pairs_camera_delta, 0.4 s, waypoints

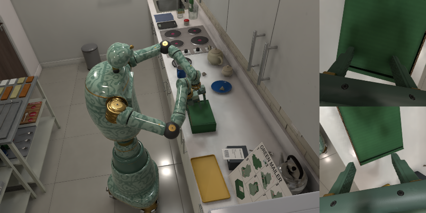R 217 17 1614, 38 69 62, 92 -31 -22, 70. L 273 -25 1784, 23 86 46, -97 23 7, 70. Base. Camera 1273, -8 -75 -66

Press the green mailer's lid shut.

R: position x=+17 y=+45 z=-30 rotation rx=+0.3 ry=+7.6 rz=-7.9 grip=-44 | L: position x=+13 y=-30 z=-28 rotation rx=-1.8 ry=-1.9 rz=+4.0 grip=-45 | base forward=+0 left=+0 turn_left=+0.0
